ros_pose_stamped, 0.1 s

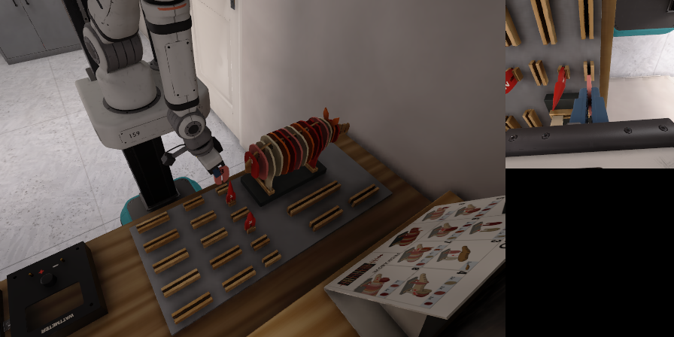R 351 113 875, -1 26 -97, -100 -4 0, 5. Base. Camera 853 -107 1495, -55 38 -74, 55 84 3
pose: {position: {x: 0.3508, y: 0.1134, z: 0.8752}, orientation: {x: -0.715, y: 0.687, z: 0.095, w: 0.090}}
gripper: {position: 0.0048}
base: {forward: 0.0000, left: 0.0000, turn_left: 0.000}

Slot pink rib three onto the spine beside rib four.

pose: {position: {x: 0.3508, y: 0.1163, z: 0.8950}, orientation: {x: -0.735, y: 0.665, z: 0.098, w: 0.087}}
gripper: {position: 0.0000}
base: {forward: -0.0001, left: 0.0000, turn_left: 0.000}
